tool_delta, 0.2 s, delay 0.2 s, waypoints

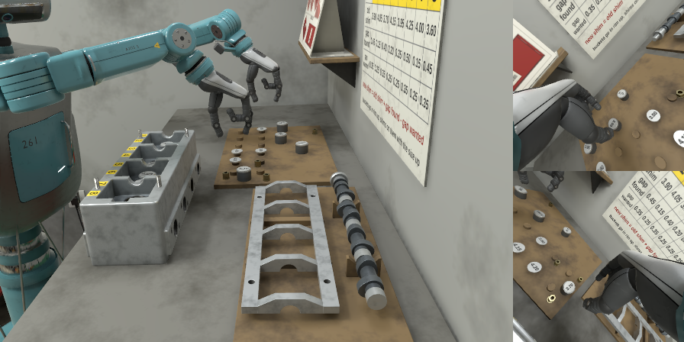R -65 285 952, 1 100 0, 99 -1 15, 27, tips 15 18 125, 15 76 125, 6 43 74. L 14 275 1223, 1 100 -1, -99 1 16, 27, tips 14 -17 124, 15 -76 125, 7 -44 74. Base. Camera 430, -2 38 93, 100 4 0

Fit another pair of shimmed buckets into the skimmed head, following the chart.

R513519558499501499501t500500499i500499500m500500499 L461467558500500496501t500500500m500500499 B500500500
